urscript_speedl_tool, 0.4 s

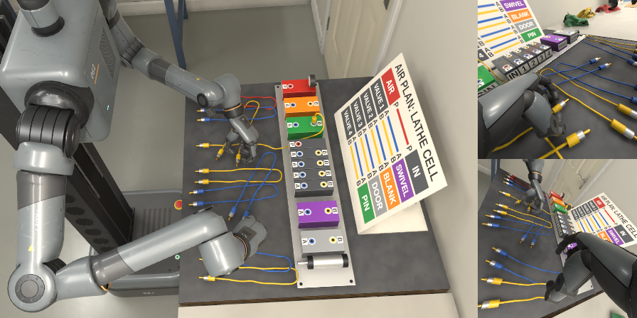R -30 1001 389, -1 100 0, 54 0 84, 39, tips 17 9 116, 27 84 117, 6 44 75, -13 40 67. L -54 1130 723, -29 89 -36, -88 -9 47, 13, tips 18 -25 107, 26 -67 108, 6 -44 75, -13 -40 67. Base. Camera 1137, -4 84 54, 100 5 0

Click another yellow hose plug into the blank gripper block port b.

speedl(in_tool([0.000, 0.000, 0.000, 0.00, 0.00, 0.00]), a=5) # right
rq_move(152) # right
set_thumb([0.000, 0.000, 0.000]) # right
set_index([0.000, 0.000, 0.000]) # right
set_middle([0.000, 0.000, 0.000]) # right
set_ring([0.000, 0.000, 0.000]) # right
speedl(in_tool([-0.005, 0.002, 0.001, 0.12, 0.03, -0.24]), a=5) # left
rq_move(220) # left
set_thumb([0.000, 0.000, 0.000]) # left
set_index([0.000, 0.000, 0.000]) # left
set_middle([0.000, 0.000, 0.000]) # left
set_ring([0.000, 0.000, 0.000]) # left
set_base([0.000, 0.000, 0.000])
